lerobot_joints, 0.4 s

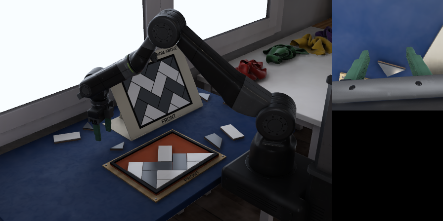R joints -29 60 61 0 59 7, 642 252 55, -1 0 -100, 38 -93 0, 64. Torso joints 492. Base. Camera -539 1053 903, 63 -61 -47, -70 -72 -1
{"j1.pos": -29.3, "j2.pos": 60.4, "j3.pos": 60.8, "j4.pos": 0.2, "j5.pos": 59.3, "j6.pos": 7.1, "grip.pos": 58, "t1.pos": 492.1, "forward.pos": 0.0, "left.pos": 0.0, "turn_left.pos": 0.0}

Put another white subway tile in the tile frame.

{"j1.pos": -28.6, "j2.pos": 75.7, "j3.pos": 28.1, "j4.pos": -0.2, "j5.pos": 76.3, "j6.pos": -23.5, "grip.pos": 58, "t1.pos": 492.1, "forward.pos": -0.1, "left.pos": 0.0, "turn_left.pos": 0.0}
